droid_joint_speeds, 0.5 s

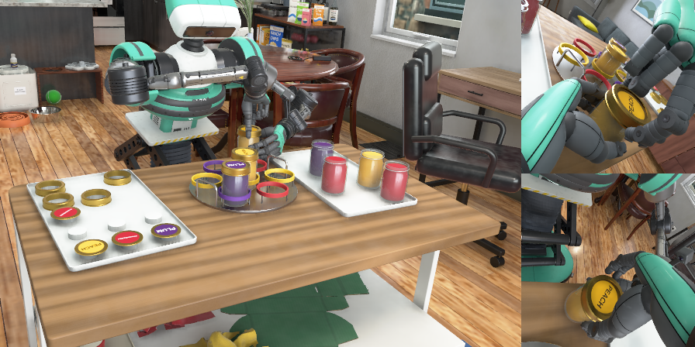R joints 115 32 -87 99 133 -84 -72, 418 1 102, 0 2 -100, -76 65 2, 79, tips 15 0 124, 24 94 125, 6 94 125, -10 40 66, -21 39 59. L joints 33 58 -35 129 104 -28 31, 419 2 53, -33 -91 -25, -94 35 -1, 59, tips 16 -10 125, 21 -85 125, 4 -85 126, -13 -85 122, -27 -81 109. Torso joints 118. Base. Camera 1612 -965 580, -71 60 -37, 63 77 6

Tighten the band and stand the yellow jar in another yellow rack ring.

[0.00, -0.50, 0.00, -0.41, -0.06, -0.82, -1.14, 0.40, 0.001, 0.025, 0.000, 0.000, -0.025, 0.000, 0.000, -0.024, 0.000, 0.000, 0.000, 0.000, 0.000, 0.000, 0.000, 0.00, 0.00, 0.00, 0.00, -0.01, 0.00, 0.00, 0.53, -0.003, 0.000, -0.002, 0.000, 0.000, 0.000, 0.000, 0.000, 0.000, 0.000, 0.000, 0.000, 0.003, 0.002, 0.000, 0.001, 0.000, 0.000, 0.000]
